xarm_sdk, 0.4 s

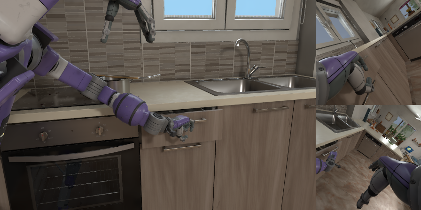R 353 42 460, 0 0 -100, 100 0 0, 96, tips 15 -12 123, 21 106 124, 4 106 125, -13 107 122. L 650 361 39, 50 29 -82, -71 -40 -58, 13, tips 17 -28 106, 17 -67 108, 6 -44 74, -10 -40 66. Camera 268 -642 456, 23 94 -25, 97 -24 -2
right.set_servo_cartesian([352.6, 42.2, 459.6, 180.0, -0.1, 90.0])
right.set_gripper_position(850)
right.move_thumb(14.9, -12.0, 123.1)
right.move_index(21.1, 105.6, 124.2)
right.move_middle(3.9, 106.3, 125.3)
right.move_ring(-12.6, 106.7, 121.6)
left.set_servo_cartesian([649.7, 361.4, 38.5, -144.8, 0.2, -60.2])
left.set_gripper_position(112)
left.move_thumb(17.0, -27.6, 106.2)
left.move_index(17.4, -66.9, 107.6)
left.move_middle(6.2, -43.5, 74.2)
left.move_ring(-9.8, -40.4, 66.3)

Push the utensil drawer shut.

right.set_servo_cartesian([352.7, 42.6, 459.9, 179.9, 0.0, 90.0])
left.set_servo_cartesian([649.5, 415.7, 38.5, -144.9, 0.0, -60.1])
left.move_thumb(16.9, -27.4, 106.3)
left.move_index(16.9, -66.0, 107.5)
left.move_middle(6.2, -43.6, 74.4)
left.move_ring(-9.7, -40.9, 66.9)
